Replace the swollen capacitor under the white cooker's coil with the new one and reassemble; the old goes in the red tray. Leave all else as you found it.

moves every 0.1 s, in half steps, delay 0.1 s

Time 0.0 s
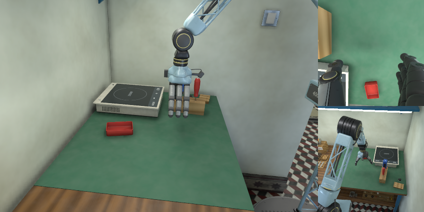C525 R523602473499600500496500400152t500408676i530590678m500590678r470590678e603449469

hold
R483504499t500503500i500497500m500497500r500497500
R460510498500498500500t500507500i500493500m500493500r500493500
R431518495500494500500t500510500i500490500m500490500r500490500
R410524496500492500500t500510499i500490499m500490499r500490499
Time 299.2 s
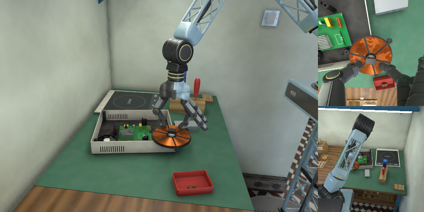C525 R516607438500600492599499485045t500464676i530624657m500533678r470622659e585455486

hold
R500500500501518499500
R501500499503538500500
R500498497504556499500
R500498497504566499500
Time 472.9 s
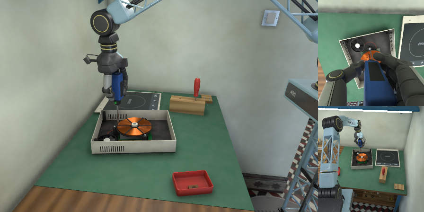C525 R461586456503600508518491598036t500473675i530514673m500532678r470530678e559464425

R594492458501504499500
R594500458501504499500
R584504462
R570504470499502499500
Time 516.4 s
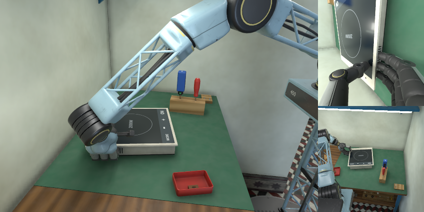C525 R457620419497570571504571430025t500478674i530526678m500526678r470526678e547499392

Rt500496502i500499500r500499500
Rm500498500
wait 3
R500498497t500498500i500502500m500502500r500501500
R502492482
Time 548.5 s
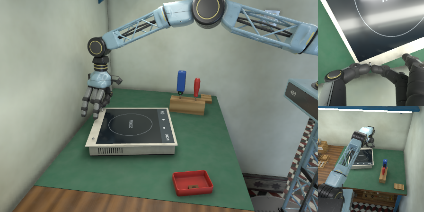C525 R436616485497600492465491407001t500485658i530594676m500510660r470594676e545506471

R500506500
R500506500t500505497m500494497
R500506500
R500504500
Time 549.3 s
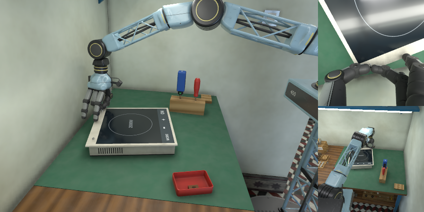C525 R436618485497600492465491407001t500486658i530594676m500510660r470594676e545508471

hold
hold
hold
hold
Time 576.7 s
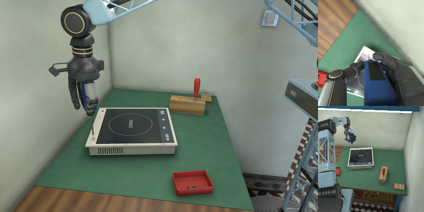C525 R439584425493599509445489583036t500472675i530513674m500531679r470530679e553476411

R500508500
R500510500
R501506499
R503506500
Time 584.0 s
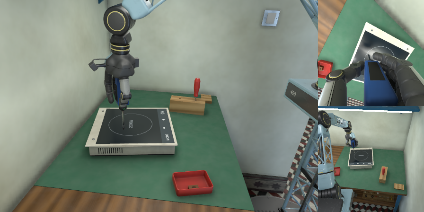C525 R471582439494599510459489591036t500473675i530513674m500531679r470530679e571452412

R564498598499518499500
R561498598499518499500
R560496599501518499500
R561496598501516499500
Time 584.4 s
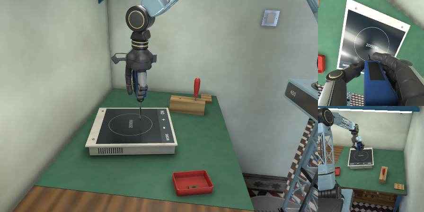C525 R486582464496599510473489596036t500473675i530513674m500531679r470530679e576446421

R560496597501516499500
R560496599501518499500
R560498599501518499500
R560498597499516499500
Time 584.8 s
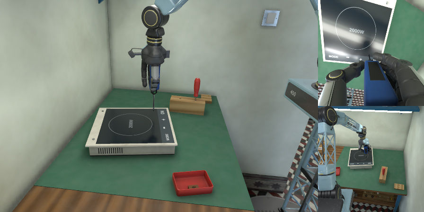C525 R498582483497599511485489598036t500473675i530513674m500531679r470530679e579442429

R561496598499516499500
R561498598501518499500
R560498597501518499500
R560498597501516499500
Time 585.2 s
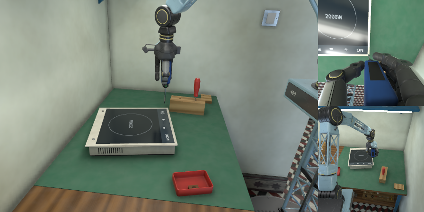C525 R513582507500599511499489599036t500473675i530513674m500531679r470530679e582440439

R564500598501516499500
R563500594500518500500
R557502581500516500500
R552504569501514499500
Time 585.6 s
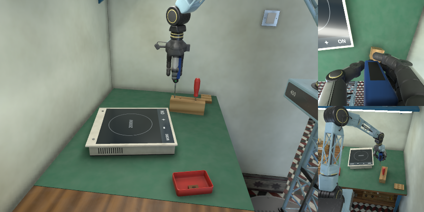C525 R526582526501599511511489599036t500473675i530513674m500531679r470530679e583440449

R540504550503510500500
R528502534503508500500
R515500516
hold
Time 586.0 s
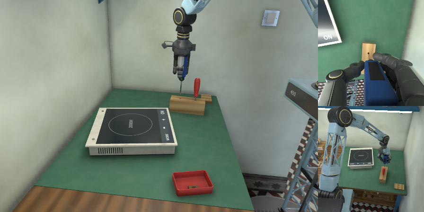C525 R531583533501599512516488598036t500473675i530513674m500531679r470530679e584441453

hold
hold
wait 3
R499498499
hold
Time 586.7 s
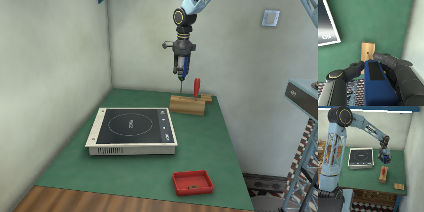C525 R531583532501599512516488598036t500473675i530513674m500531679r470530679e584441452

hold
hold
R501508499497500500500
R501518501
R501522501497500500500
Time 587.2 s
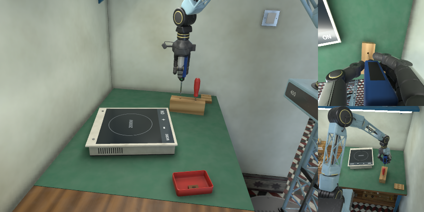C525 R531585532501599511516489598036t500473675i530513674m500531679r470530679e583442454

R500520500
R500516500
R500514500
R501508499
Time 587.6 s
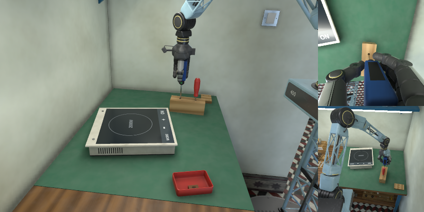C525 R531590532502599510516490598036t500473675i530513674m500531679r470530679e581444455

R501502499
hold
hold
R500516500
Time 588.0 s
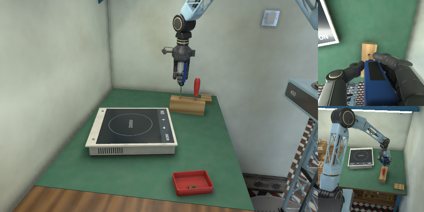C525 R531591532501599510516490598036t500473675i530513674m500531679r470530679e581444456

R500536500500498500500
R500546500
R500544500
R499536499
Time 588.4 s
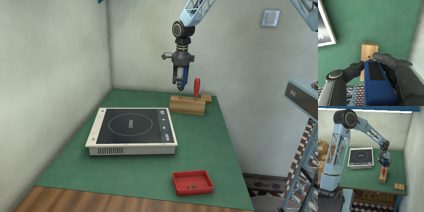C525 R531600532501600510515490598036t500473675i530513674m500531679r470530679e577449459

R500526500
R501512499
R500502500
hold
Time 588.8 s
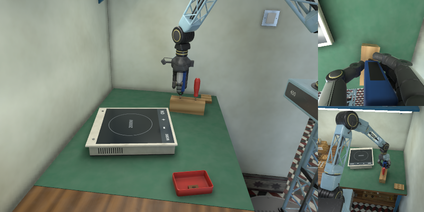C525 R531604532501599510515490598036t500473675i530513674m500531679r470530679e575451460

hold
R500498500t500521492m500485496r500486496
Rt500507498m500495499r500495499
Rt500499500m500501500r500501500
Ri500501500
Ri500502500m500501500r500501500
Rt500500499
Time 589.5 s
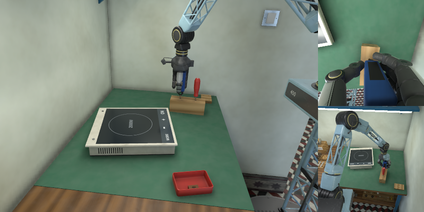C525 R531604532501599510515490598041t500470675i530514674m500534679r470532679e575451460

Rt500498500i500504501m500503500r500503500
Rt500493500i500511502m500506500r500506500
Rt500488500i500520503m500509499r500509499
Rt500490500i500520503m500507499r500506499
Ri500515502m500503499r500503499
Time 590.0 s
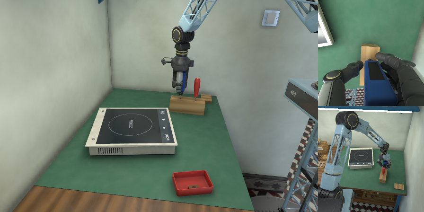C525 R531603532501599510515490598057t500461675i530531677m500541678r470539678e575451460

Rm500499500
Ri500504501m500498500
Rm500498500
hold
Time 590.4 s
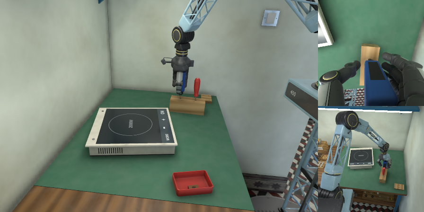C525 R531604532501599510515490598059t500458676i530539678m500540678r470540678e575451460

hold
Rt500500501
hold
R500494500
R500470500
R501442501497502500500
R503412503496504501500
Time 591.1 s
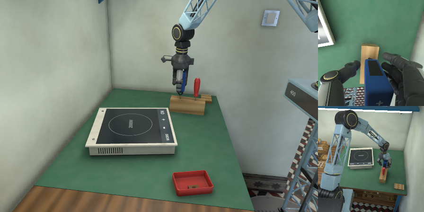C525 R531597533501600509515491598059t500458676i530539678m500540678r470540678e578447458

R503394503493506501500
R501396501493506501500
R497408497494500500500t500502500i500498500m500498500r500499500
R490428480492484500500t500506500i500495500m500495500r500495500
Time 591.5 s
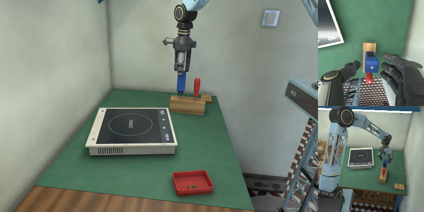C525 R531575533500600505518495598058t500459676i530539678m500540678r470540678e588438455

R482446459489466499500t500509500i500491500m500492500r500492500
R472464442485448498500t500511500i500489500m500489500r500489500
R466478426483436496500t500506500i500495500m500495500r500495500
R463490420483432496500t500505500i500495500m500495500r500495500
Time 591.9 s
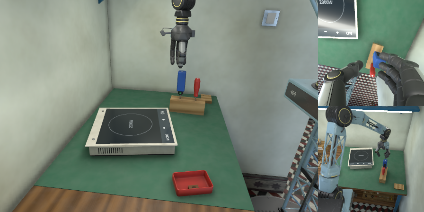C525 R525567520501600495482505598039t500468676i530529678m500530678r470530678e593435454

R462498419482430495500t500503499i500499500m500499500r500499500
R460510417482428492500t500508497i500496499m500496499r500496499
R458518417485430489500t500501500i500499500m500498500r500498500
R459524416486430488500t500503500i500498500r500499500
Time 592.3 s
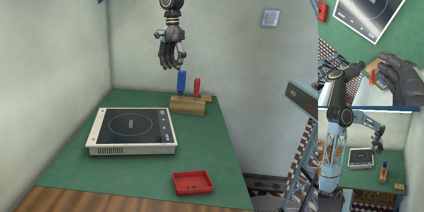C525 R517568502512598487435518574031t500473675i530526678m500527678r470528677e589438455

R461530414488430487500t500507498i500496499m500496499r500497499
R459536416489430485500t500499500i500500501m500501500r500501500
R458538414491430484500t500497501i500501501m500500501r500499501
R459538413495430483500i500502501m500501501r500500501
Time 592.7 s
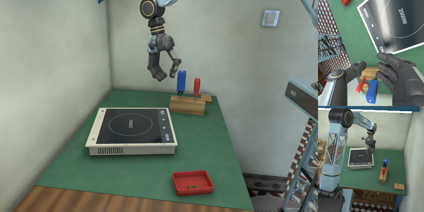C525 R508575483529595491409531529030t500474675i530526678m500527678r470527678e577446451

R461538414498430483500e442546450
R461538412501430483500
R459538410502430485500
R461538412504430483500
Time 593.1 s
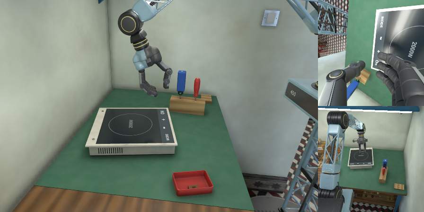C525 R499584462542590513414544473032t500472676i530526679m500527678r470527678e566456440

R462538410507430483500
R464540409509430486500
R464538409511430488500
R465538410513430488500
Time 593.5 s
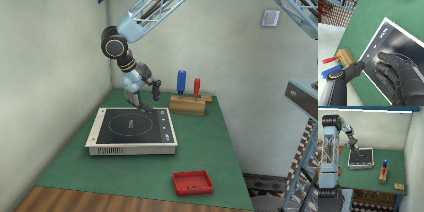C525 R492592445539584538440554441032t500472676i530526679m500527678r470527678e558465423

R465538410516428491500
R466538409516428494500
R469538412514430495500
R470534422514436498500
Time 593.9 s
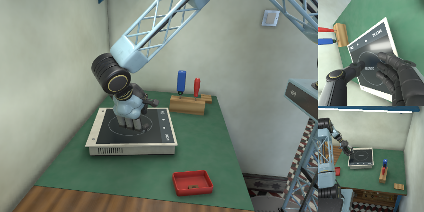C525 R483601424514575564485566426032t500472676i530526679m500527678r470527678e557472404

R475530434513444499500
R483522451510458502500
R490514468507472502500
R495506486501486501500
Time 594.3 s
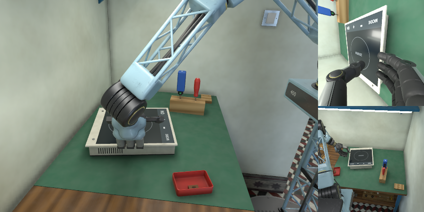C525 R479605415496571571505571430032t500472676i530526679m500527678r470527678e559474392

hold
R500500503500498500500
hold
R500504500
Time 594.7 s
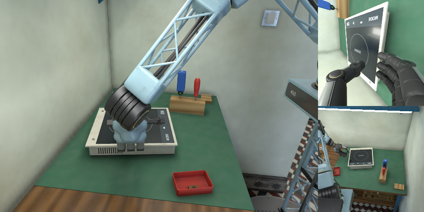C525 R479606414494570571507571430032t500472676i530526679m500527678r470527678e559474392

R503528503
R503554506
R502566511500502500500
R503558519
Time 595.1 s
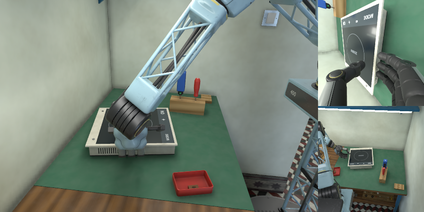C525 R479617416495570571506571430032t500472676i530526679m500527678r470527678e556480391

R503536527
R500516530
R499504520
hold
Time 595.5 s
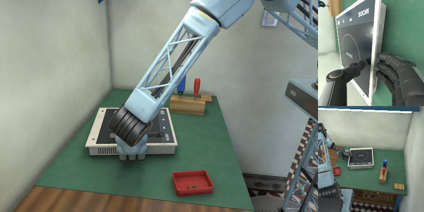C525 R479620421495571571506571430032t500472676i530526679m500527678r470527678e554482392

hold
hold
Rt500502500i500497500m500498500r500498500
Rt500505500i500494500m500494500r500495500
hold
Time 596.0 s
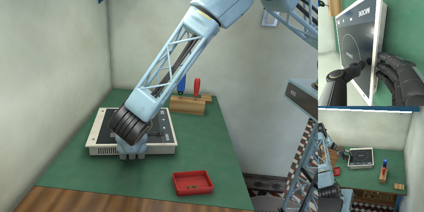C525 R479620421495571571506571430029t500473676i530524679m500525678r470525678e554482392

Rt500505500i500494500m500494500r500495500
Rt500505500i500494500m500494500r500495500
Rt500505500i500494500m500494500r500495500
Rt500505500i500493499m500494500r500495500
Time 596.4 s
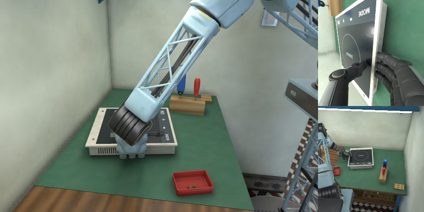C525 R479620421495571571506571430015t500480676i530517679m500518679r470518678e554482392

Rt500505500i500499499m500499499r500495500
Rt500505500m500500499r500495500
R501498501t500504498i500495498m500496498r500498499
Rt500512495i500489497m500489497r500493497
Rt500520490i500484495m500484495r500488495
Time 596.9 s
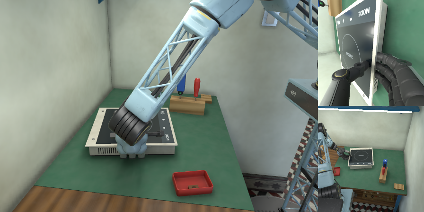C525 R479620421495570571506571430011t500483676i530517678m500517678r470517679e554482392

Rt500522489i500484494m500484495r500487495
Rt500522489i500484493m500485494r500487494
Ri500484494
Rm500485494
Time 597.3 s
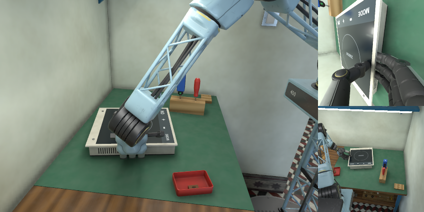C525 R479621421495570571505572430005t500486674i530514678m500514678r470515678e554483392

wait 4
R501494501
hold
Rt500519491i500484493r500486494
hold
hold
R500496506
R498496510
R495496518
R493496528499502501500
